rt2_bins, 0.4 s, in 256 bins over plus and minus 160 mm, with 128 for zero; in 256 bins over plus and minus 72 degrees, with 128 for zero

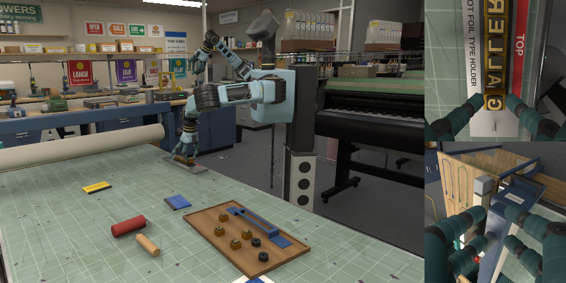R 420 -403 454, 52 -24 -82, -63 54 -56, 18, tips 19 -17 131, 19 17 131, -19 17 131, -19 -17 131. L 438 18 58, 9 -11 -99, -78 -62 0, 112, tips 19 92 115, 19 -92 115, -19 -19 132, -19 18 131. Base. Camera 318 1440 514, 0 -97 -26, -100 1 -3

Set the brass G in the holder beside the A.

0 128 128 128 128 128 128 214 128 128 128 128 128 128 128 128 128 128 128 128 128 128 126 128 128 128 0 128 128 128 128 128 128 128 128 128 128 128 128 128 128 128
